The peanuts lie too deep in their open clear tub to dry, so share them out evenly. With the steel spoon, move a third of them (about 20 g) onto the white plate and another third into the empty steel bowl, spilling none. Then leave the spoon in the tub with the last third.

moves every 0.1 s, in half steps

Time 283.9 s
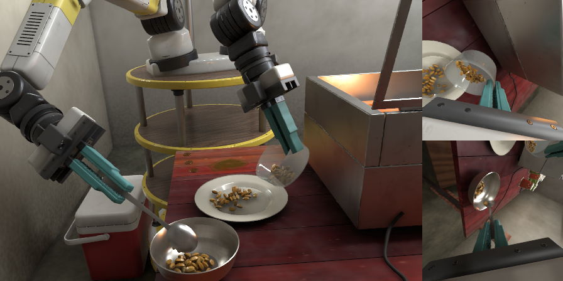C520 R465560359574546452565434538010e435473458 L536564397536586463558449437005e511453493

R504472500
R500488502502500502500
hold
hold
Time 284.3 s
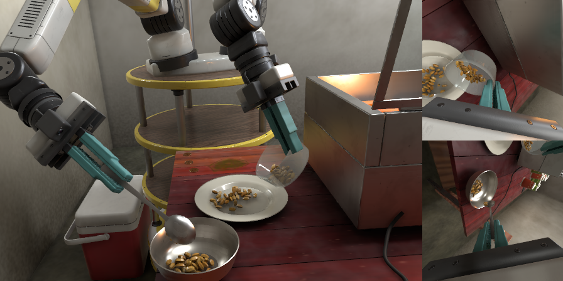C520 R466557359573550453567435535010e437469459 L535564396536586463558449437005e511453493

hold
hold
R512494510500496500500
R525488521502492502500
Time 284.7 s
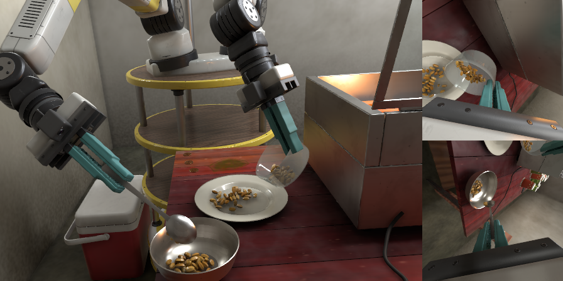C520 R466556359573550454567435536010e437469459 L535564396536586463558449437005e511453493

R543480534502486504500
R554474546504482504500
R566472553504478504500
R570470555504476506500
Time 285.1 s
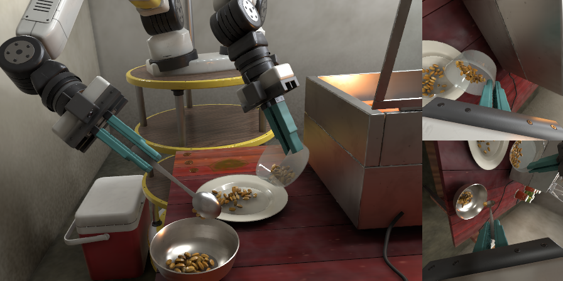C520 R478552368577553464564436543010e442461461 L536564397536586463558449437005e511453493

R572470557504474506500e542470506
R572470559506476506500e544472508 L502498504
R568470563504476508500e542468512 L502498508500498502500
R561470569502474510500 L499496516498496506500
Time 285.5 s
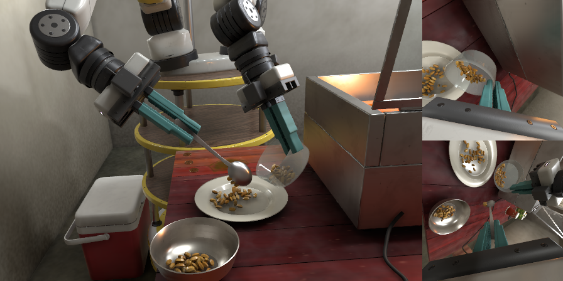C520 R493546381579558480559438552010e451452464 L536564397536586463559449437005e511452493

R549472580504476512500 L497494524496494512500
R533476587503480514500 L497492532495492516500
R515484587508492510500 L496492544495488522500
R499490584514506505500 L494492554493486526500
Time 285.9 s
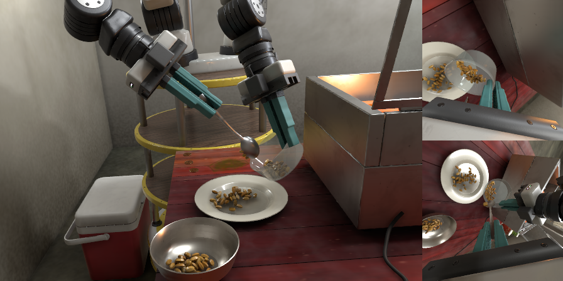C520 R500541398575565492557441557010e456440472 L535563404528588462569454443005e514445497

R485494579518522497500 L494494558493484528500
R477496575522532493500 L494494560493484528500
R481496563528530497500e501466530 L494496562493484530500
R492492552534526505500 L493498564493484530500
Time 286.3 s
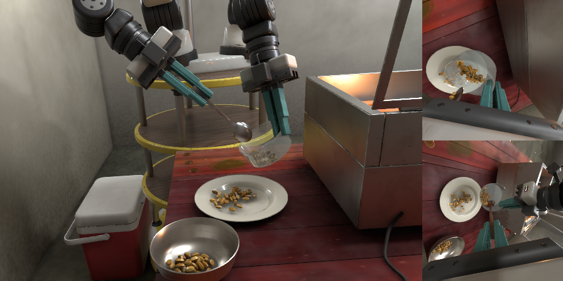C520 R496540414575565488565432534010e454430480 L533562416514590459583467455005e521435504

R500492542539520516500 L491504564493484530500
R502496538541518522500 L489510566493484530500
R504504540541518524500 L489518570493484530500
R502512546539520526500 L487526574493484530500
